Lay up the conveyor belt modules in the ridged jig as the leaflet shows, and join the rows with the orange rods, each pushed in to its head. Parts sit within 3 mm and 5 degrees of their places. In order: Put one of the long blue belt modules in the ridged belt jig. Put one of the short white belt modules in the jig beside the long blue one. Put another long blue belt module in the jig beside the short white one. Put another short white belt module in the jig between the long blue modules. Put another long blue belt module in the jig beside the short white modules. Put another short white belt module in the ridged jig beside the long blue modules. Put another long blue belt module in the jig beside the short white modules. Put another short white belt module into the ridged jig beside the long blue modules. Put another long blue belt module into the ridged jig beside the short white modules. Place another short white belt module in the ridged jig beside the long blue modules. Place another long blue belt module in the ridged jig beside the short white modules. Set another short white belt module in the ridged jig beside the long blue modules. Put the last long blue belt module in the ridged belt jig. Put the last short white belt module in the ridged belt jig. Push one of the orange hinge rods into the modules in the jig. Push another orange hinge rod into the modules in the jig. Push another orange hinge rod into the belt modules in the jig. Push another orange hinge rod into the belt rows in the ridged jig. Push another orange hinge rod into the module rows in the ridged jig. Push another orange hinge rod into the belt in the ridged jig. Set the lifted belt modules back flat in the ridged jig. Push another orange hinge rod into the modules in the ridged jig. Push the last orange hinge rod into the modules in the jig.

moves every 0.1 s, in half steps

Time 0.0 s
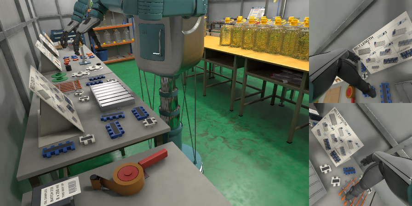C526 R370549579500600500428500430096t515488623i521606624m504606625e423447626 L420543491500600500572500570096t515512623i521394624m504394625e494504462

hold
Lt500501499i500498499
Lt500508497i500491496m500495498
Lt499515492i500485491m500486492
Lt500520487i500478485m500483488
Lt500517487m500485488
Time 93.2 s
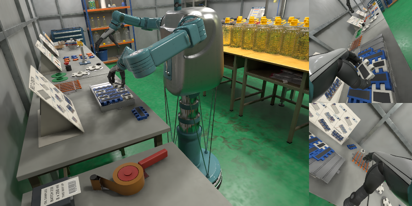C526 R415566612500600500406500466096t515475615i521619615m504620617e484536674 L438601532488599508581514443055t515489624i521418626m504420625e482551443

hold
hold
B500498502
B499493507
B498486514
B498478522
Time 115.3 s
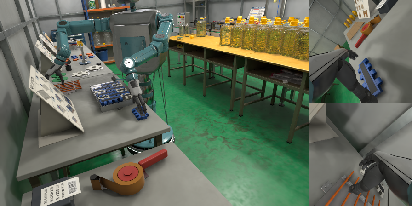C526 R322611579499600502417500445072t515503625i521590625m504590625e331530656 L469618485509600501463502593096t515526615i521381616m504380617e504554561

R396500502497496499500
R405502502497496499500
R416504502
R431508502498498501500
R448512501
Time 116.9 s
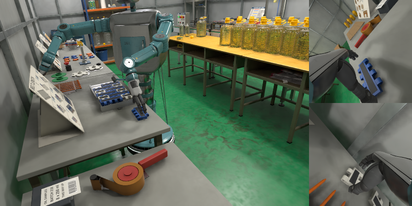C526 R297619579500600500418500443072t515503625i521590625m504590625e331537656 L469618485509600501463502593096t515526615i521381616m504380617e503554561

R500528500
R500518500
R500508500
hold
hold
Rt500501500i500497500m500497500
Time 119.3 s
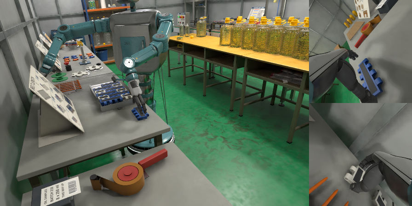C526 R297622579500600500418500443055t515510624i521579625m504580626e331538655 L469618485509600501463502593096t515526615i521381616m504380617e503554561

R541450495501502497500
R570458491503504497500
R594470490503506497500
R604482488503506497500e504486483
R605486487503506497500e507486471
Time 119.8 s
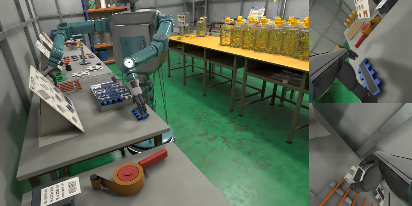C526 R314613577501600501416502445055t515510624i521579625m504580626e331533657 L469618485509600501463502593096t515526615i521381616m504380617e503554561

R605488487503506497500e509490466
R606490489503506497500e511496460
R606488489503506497500e515496454
R606488489502506495500e518496451
R606488489502506495500e524496444
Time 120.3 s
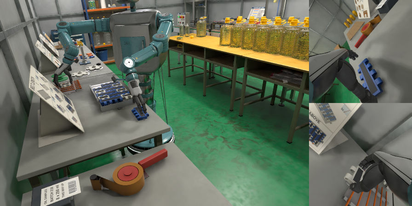C526 R345609574505600502413505451055t515510624i521579625m504580626e334532646 L469618485509600501463502593096t515526615i521381616m504380617e503554561

R604490489503506497500e529498437
R605488487503506497500e535498435
R605488487503508497500e537500436
R604488488502506495500e544500435
R600492489503506497500e545502439
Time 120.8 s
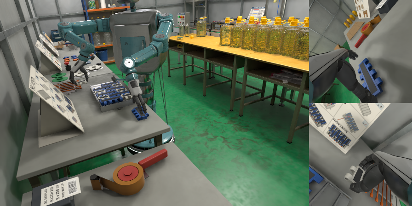C526 R373606570508600504410509456055t515510624i521579625m504580626e344531629 L469618485509600501463502593096t515526615i521381616m504380617e503554561

R592492491503506497500e549502442
R581496491
R564500492
R550506496
R530512498
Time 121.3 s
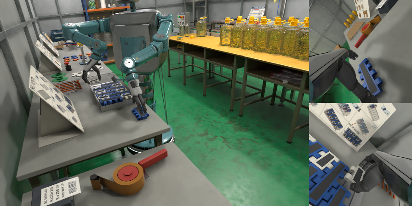C526 R393606568510599505409511459055t515510624i521579625m504580626e355533616 L469618485509600501463502593096t515526615i521381616m504380617e504554561

R513516499
R502514499
hold
R500502500
hold
hold
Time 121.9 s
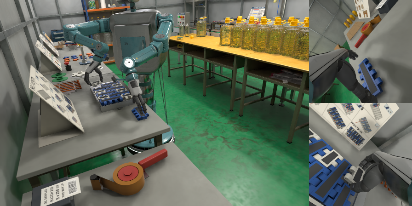C526 R395609568510599505409511459055t515510624i521579625m504580626e356535615 L469618485509600501463502593096t515526615i521381616m504380617e504554561

R499504498502500499500 L503512501
R499508498503502501500 L503524503
R499510498503502503500 L501532502
R499508498503500503500 L500532500
L500524500
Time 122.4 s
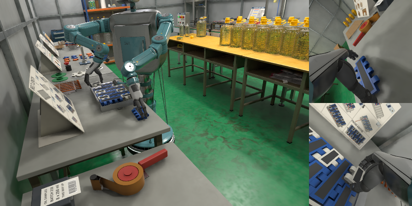C526 R395610568509599507409511460055t515510624i521579625m504580626e357536614 L469624486509600502463502593096t515526615i521381616m504380617e501557563

L500516500
L500508500
hold
hold
Lt500498501i500503502m500503502
R500500500502500499500 Lt500495503i500506504m500506504
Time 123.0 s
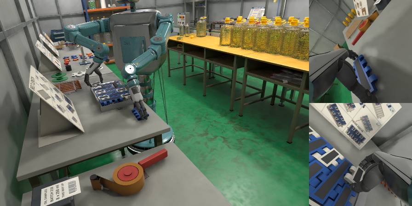C526 R395611568509599508409511460055t515510624i521579625m504580626e357536614 L469626486509600501463502593096t515525615i521382617m504382618e500558563

R500500500503500501500
R500504500 Li500506503m500506503
R500508500 Lt500499501i500506503m500506503
R500510500 Lt500503498i500501500m500505503
R500510500 Lm500505503
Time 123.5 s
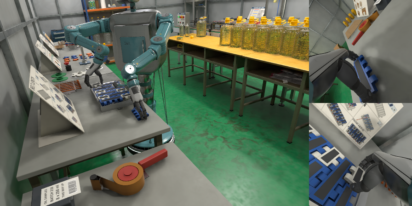C526 R395612568508599509409511460055t515510624i521579625m504580626e358537614 L469626486509600501463502593096t515524617i521388620m504390623e500558563

R501510502 Lt500497501i500501501m500499500
R503510501 Lt500493503i500504502m500501499
Lt500490504i500506502m500502499
R500502500 Lt500493503i500506502m500504500
R500500500 Li500507502m500505501
Li500507503
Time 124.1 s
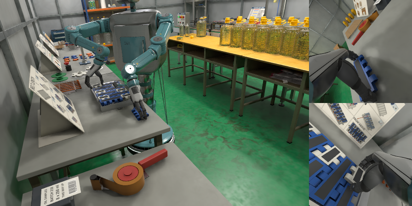C526 R395614568508599509409511460055t515510624i521579625m504580626e358538614 L469626486509600502463502593096t515520619i521389621m504389623e500558563

hold
Lt500496501
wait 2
Rt500506500i499496500m500497499
Rt500501500i500499500m500499500
Rt500499500i500501500m500501500
Rt500499500i500502500m500502500 Lt500497501m500506501
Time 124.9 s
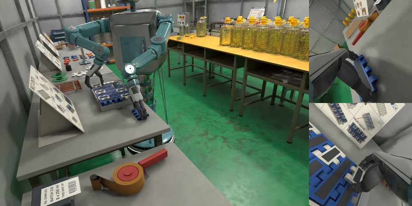C526 R395614568508599509409511460058t515508624i521581625m504581626e358538614 L469626486509600501463502593096t515520618i521388621m504390623e500558563

Rt500498500i500502500m500503500
Rt500497500i500503500m500503500
Rt500493500i500508500m500509500
Rt500496500
hold
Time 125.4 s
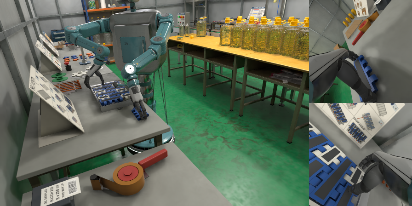C526 R395614568508599509409511460071t515503624i521589625m504589626e358538614 L469626486509600501463502593096t515521618i521389621m504390623e500558563

Ri500502500
hold
Rt500501500
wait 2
R496488500 L500486500
R488476503500498500500 L498470501
R464474513500494500500 L494446507500504500500
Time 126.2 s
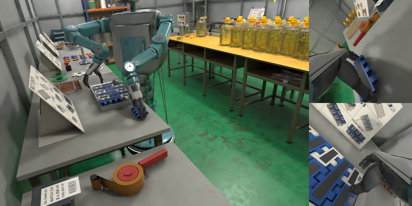C526 R393610568508599509410511459072t515504624i521590625m504590626e357536615 L469622486509600501463502593096t516521618i521389621m504390623e502557562

R434482524500488500500 L485432522500512500500
R411492532498476501500 L467436545500522500500
R402498536496468502500e425480589 L451454567500532500500t498496501
R400502537496464502500e430480600 L443472579502536499500
R400502537498462501500 L441484580502538499500
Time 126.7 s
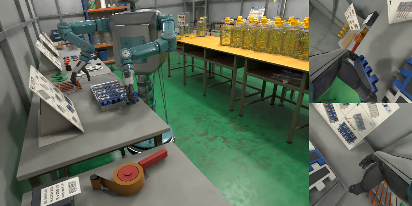C526 R369609577505600508423509437072t515504624i521590625m504590626e339532635 L458609501509600499488502599096t515521618i521389621m504390623e515553560

R400504537498462501500 L439490581502538499500e514496498
R400504535496462502500 L440492583502538499500e508496499
R400504535496462502500 L440490583503538501500e502498499
R400502535496462502500 L440490583503538501500e494500501
R400504537496462500500 L439492581500538500500e487502501
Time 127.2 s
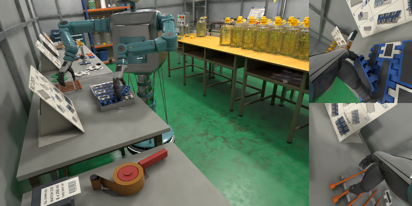C526 R342610587501600506450506414072t515504624i521590625m504590626e329531665 L442607523508600496523502597096t515521618i521389621m504390623e517553560

R400504537496462500500 L439492581500538500500e483500501
R400504537496462502500 L439492581502538499500e478500501
R400502535496462502500 L440490578503536501500e474500500
R405502533497464499500 L443490575501534502500e472500501
R411504532497466499500 L448492571500534500500e472498501
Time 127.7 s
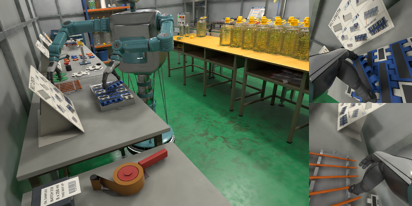C526 R316611596501600503481504402072t515504624i521590625m504590625e329533683 L426605544506600493554503584096t515521618i521389621m504390623e511553560

R415502530496468500500 L451492567502532499500
R417502530496468502500e500514496 L451492567502532499500
R417504530498468501500e499518478 L449492568500532500500
R418506527497472499500 L447492573500534500500
R424506526497478499500 L442490578501536502500
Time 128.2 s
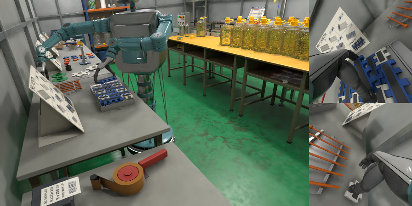C526 R293612604501600501508500400072t515504624i521590625m504590625e329536680 L412603563504600492577502564096t515521618i521389621m504390623e501553561

R435510522498486501500 L440494583503538501500
R450514515 L441494580502536499500e448494516
R471518508 L447502573500528500500e447496519
R489516505 L454510564501518502500
R498512501 L468526542501510502500
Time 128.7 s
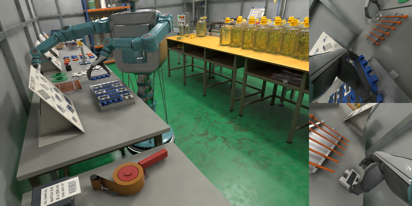C526 R285615607501600500512500401072t515504624i521590625m504590625e329541671 L399603581502600492590502543096t515521618i521389621m504390623e488553566

R500506500 L482534523
L493532509500502500500
L499522503
L500514500
L500506500
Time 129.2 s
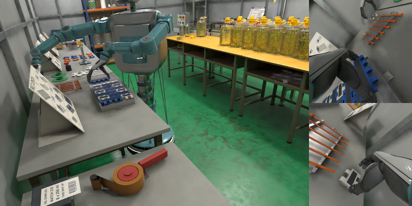C526 R285616607500600500512500401072t515504624i521590625m504590625e329541671 L397610584502600492591502541096t515521618i521389621m504390623e486557569

R500502500 L500502500
hold
R500500500
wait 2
R501512502e501514502 L500502500501500502500
R502524504 L500504500502500504500
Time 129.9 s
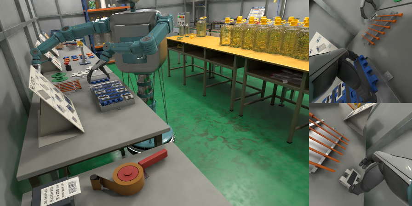C526 R285617607500600500512500401072t515504624i521590625m504590625e330542671 L397611584501600492591502541096t515521618i521389621m504390623e486558569

R502532504 L500506500503500503500
R500530500 L499504498
R500526500 L500504500
R500518500e506520498 Lt500496502i499506502
Re503512501
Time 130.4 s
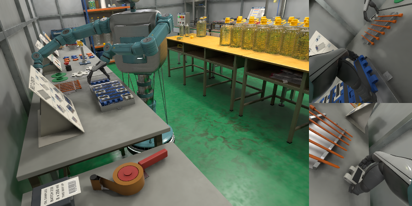C526 R285624607500600500512500401072t515504624i521590625m504590625e330547669 L397612584500600493591503541096t515521618i521389621m504390623e487559569

hold
hold
hold
Rt501506500i500495500m500495500 L500498500501502502500
L500500500
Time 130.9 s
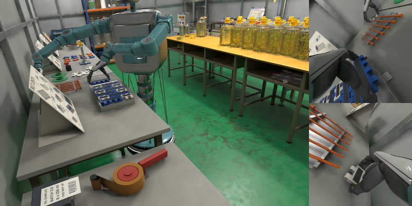C526 R285624608500600500512500401070t515505624i521589625m504590626e330547669 L396612584500600493592503540096t516521619i521389621m504391623e487559568

Rt500506500i500495500m500495500 L500504500
Rt500505500i500495500m500495500 L498508501
Rt500505500i500495500m500495500 L498510501
Ri500495500m500495500 L500510500t498495501i500505502
Rt500500501i500499500m500499500 L500510500
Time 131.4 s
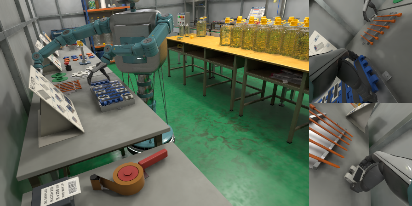C526 R285624608500600500512500401057t515511624i521582625m504582626e330547669 L396614584499600494592503540096t516521619i521389621m504391623e487560569

Rt500504500i500498500 L500510500
Rt500509500i500496500m500498500 L500508500
Rt500511499i500495500m500498499
Ri500494500m500496499
Rt501510499i500493499 L500500500
hold
L500500500t499498501i500503501m500503501
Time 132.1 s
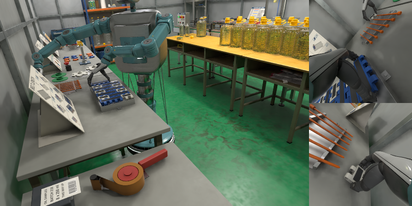C526 R285624608500600500512500401055t515512624i521581625m504582625e330547669 L396616584499600494592503540096t515520618i521389621m504390623e487561569

Lt501500500i500500501m500500501
Lt500501499i500499499m500499499
Lt498501499i500499499m500498499
Lt501502499i500498498m500498498
Lt499503499i500496498m500497498
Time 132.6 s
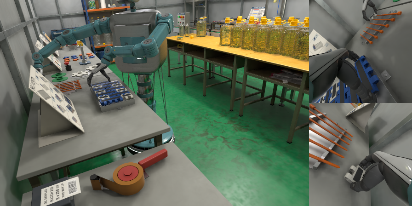C526 R285624608500600500512500401055t515512624i521581625m504582625e330547669 L396616584499600494592503540096t515522617i521387620m504388622e487561569

Lt500505497i500493496m500493495
Lt498503498
Lt500501499i500497498m500495497
Li500499499
hold
hold
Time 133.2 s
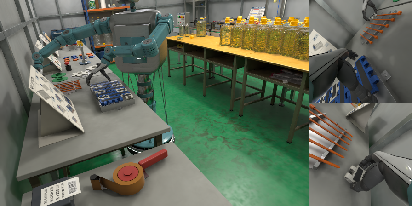C526 R285624608500600500512500401055t515512624i521581625m504582625e330548669 L396616584499600494592503540096t515526616i521381616m504381617e487561569

R500486500 L502488499e500486496
R503472501500502500500 L507474497
R518456496498506501500 L529464485502498499500
R542450491498514501500 L552460475502496499500
R566456486497524499500 L574458464502490499500
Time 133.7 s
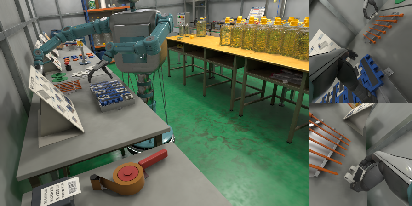C526 R289616607500600500507500400055t515512624i521581625m504582625e330541678 L402609581500600494591503541096t515526616i521380616m504381617e493557565

R581470485497532499500 L584460457500486500500e578476468
R582482484495532498500 L582464458502486499500e578474473
R579486481495530498500 L577468462502486499500e574478481
R575488483496530500500 L574472464502484499500e571480489
R573490483496530500500 L574472464502484499500
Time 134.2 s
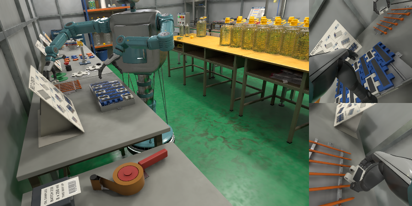C526 R309611602499600497479497402055t515512624i521581625m504582625e331536691 L423599570500600495585503553096t515526616i521380616m504381617e513551559

R573490483496530500500 L575470461502486499500
R580490483497532499500 L580468459502486499500
R585488480496536502500 L587466455502484499500
R589488479496538502500 L591464454502482499500
R588486477494538502500 L591464454502482499500e589468518
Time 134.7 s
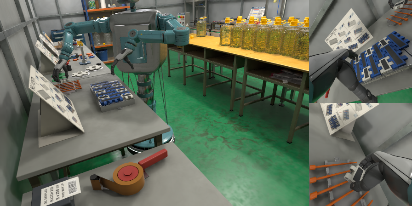C526 R331608597497600494451493413055t515512624i521581625m504582625e331536689 L446591559500600497576502565096t515526616i521380616m504381617e536546560

R587486480494538502500 L591464454502482499500e585462524
R587488480496538502500 L591464454502482499500
R590488481498536501500e500522395 L592462456502482499500
R592488480499536503500 L591464454504482498500
R589488479498538505500 L591464454502482499500
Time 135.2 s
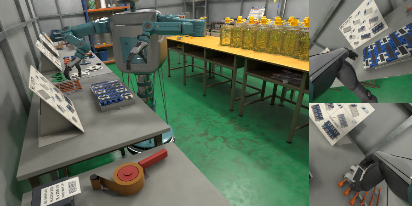C526 R355605592492599492425488435055t515512624i521581625m504582625e330542665 L470581547500600499564501577096t515526616i521380616m504381617e559538569

R589490479499536503500 L591464454502482499500
R585490480499532503500 L590464456502482499500
R580492483501526502500e553518387 L587464455502482499500
R566492486503514501500e546492410 L580468459500486500500
R551492487501506502500e539472429 L570472465500492500500
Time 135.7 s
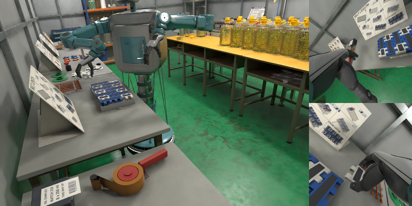C526 R376602587488599493411486456055t515512624i521581625m504582625e341548635 L494571535500600500552500586096t515526616i521380616m504381617e574533582

R535494491e529472450 L558478473500496500500
R524496494e521480467 L545482478
R514498498502500499500e512486482 L532486484
Re508484488 L519490489
R502500499 L512494493
